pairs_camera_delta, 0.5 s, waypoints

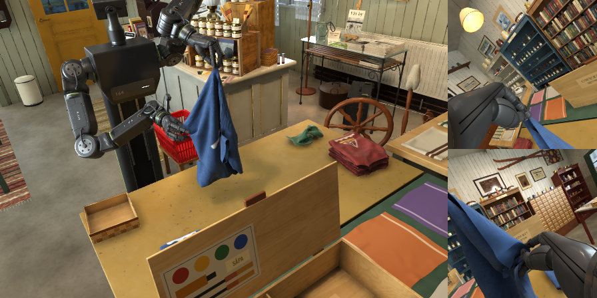R -125 -71 1212, 95 30 -12, -23 36 -91, 0, tips 18 60 93, 17 72 108, 4 28 100, -11 57 103, -23 58 91. L -28 -260 1054, 42 85 31, -79 18 58, 0, tips 10 -40 103, 18 -38 104, 3 -43 106, -11 -38 102, -23 -40 92. Base. Camera 888, -8 -85 -52

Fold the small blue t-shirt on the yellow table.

R: position x=-29 y=+2 z=-17 rotation rx=-5.0 ry=-7.5 rz=+5.5 thumb thumb_x=+0 thumb_y=+10 thumb_z=-9 index index_x=+0 index_y=-12 index_z=+0 middle middle_x=+0 middle_y=-1 middle_z=-1 ring ring_x=+0 ring_y=+1 ring_z=+0 little little_x=+0 little_y=+0 little_z=+0 | L: position x=-2 y=-2 z=+8 rotation rx=+0.7 ry=+6.7 rz=+4.0 thumb thumb_x=+9 thumb_y=-34 thumb_z=-25 index index_x=-3 index_y=+18 index_z=-12 middle middle_x=+1 middle_y=+13 middle_z=-8 ring ring_x=+0 ring_y=-1 ring_z=+0 | base forward=+0 left=+0 turn_left=+0.0
